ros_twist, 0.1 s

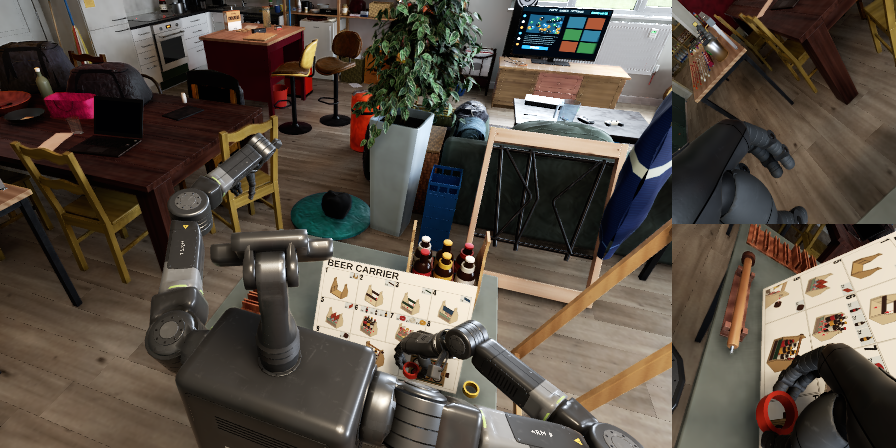R 305 -199 98, 1 0 -100, 37 93 0, 35, tips 15 21 124, 24 71 125, 6 71 125, -10 41 57, -21 40 52. L 629 448 304, 0 1 -100, -20 -98 -1, 37, tips 15 -21 125, 24 -73 125, 6 -72 125, -10 -40 66, -21 -39 59. Base. Camera -333 -205 993, 77 26 -59, 33 -94 1

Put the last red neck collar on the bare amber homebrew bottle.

right_twist: {linear: {x: 0.111, y: 0.015, z: 0.201}, angular: {x: 0.00, y: -0.01, z: -0.48}}
right_gripper: {position: 0.020}
right_thumb: {thumb_x: 0.000, thumb_y: 0.000, thumb_z: 0.000}
right_index: {index_x: 0.000, index_y: 0.000, index_z: 0.000}
right_middle: {middle_x: 0.000, middle_y: 0.000, middle_z: 0.000}
right_ring: {ring_x: 0.000, ring_y: 0.000, ring_z: 0.000}
right_little: {little_x: 0.000, little_y: 0.000, little_z: 0.000}
left_twist: {linear: {x: 0.000, y: 0.000, z: 0.000}, angular: {x: 0.00, y: 0.00, z: 0.00}}
left_gripper: {position: 0.038}
left_thumb: {thumb_x: 0.000, thumb_y: 0.000, thumb_z: 0.000}
left_index: {index_x: 0.000, index_y: 0.000, index_z: 0.000}
left_middle: {middle_x: 0.000, middle_y: 0.000, middle_z: 0.000}
left_ring: {ring_x: 0.000, ring_y: 0.000, ring_z: 0.000}
left_little: {little_x: 0.000, little_y: 0.000, little_z: 0.000}
cmd_vel: {linear: {x: 0.000, y: 0.000}, angular: {z: 0.00}}
